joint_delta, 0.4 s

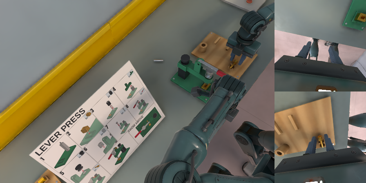R joints 99 55 -101 122 -87 84 -23, 378 -205 41, -1 1 -100, -100 1 1, 28. L joints 129 37 -112 133 116 -73 86, 290 115 120, -1 0 -100, -1 -100 0, 60. Torso joints 279. Base. Camera 230 442 852, 41 -29 -87, -74 -66 -13

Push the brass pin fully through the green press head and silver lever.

R490499495500488492501500 B500500500
